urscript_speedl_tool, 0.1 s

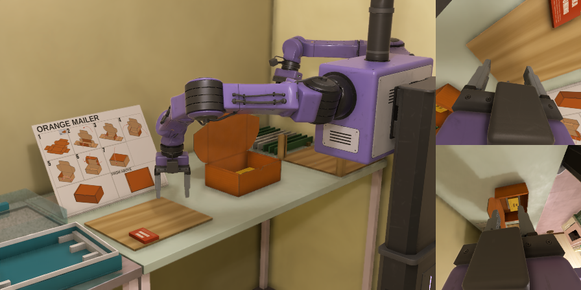R 238 476 2130, -24 94 -25, 73 0 -69, 40. L -127 646 1645, 0 100 1, -100 0 -9, 74. Base. Camera 1554, 0 29 96, 100 -1 0

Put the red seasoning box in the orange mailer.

speedl(in_tool([0.000, 0.000, 0.000, 0.00, 0.00, 0.00]), a=5) # right
rq_move(146) # right
speedl(in_tool([0.176, 0.187, 0.047, -0.07, -0.02, -1.21]), a=5) # left
rq_move(55) # left
set_base([0.000, 0.000, 0.00])
